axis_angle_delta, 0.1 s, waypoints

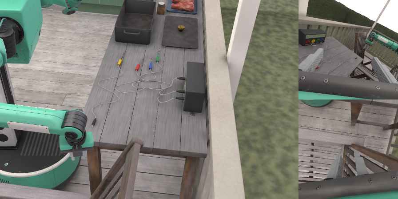R 419 -671 76, -4 23 -97, 98 18 0, 27. L 453 176 329, 37 -93 -8, -89 -38 25, 110. Base. Camera 598 -1526 1054, 6 77 -64, 100 -3 5

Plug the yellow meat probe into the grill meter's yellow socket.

right position: 0.0 0.7 0.2; rotation: 0.02 0.02 1.00 4.0
left position: 0.0 0.1 0.0; rotation: -0.70 -0.71 -0.02 0.1
base: 0.1 0.0 0.0
